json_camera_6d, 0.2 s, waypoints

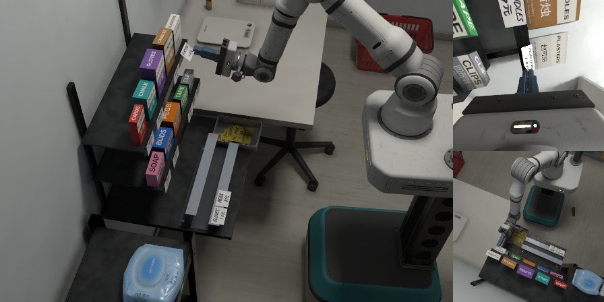R -93 -318 1763, -97 -26 -1, 18 -66 -73, 0. Camera 1446, 0 -65 -76
{"arm": {"position": [-0.093, -0.318, 1.763], "rotation": [-0.181, 0.704, -0.687, 0.183, -0.662, -0.727], "gripper": 0.000}}

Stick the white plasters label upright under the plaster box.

{"arm": {"position": [-0.101, -0.313, 1.772], "rotation": [-0.191, 0.746, -0.637, 0.152, -0.619, -0.770], "gripper": 0.000}}
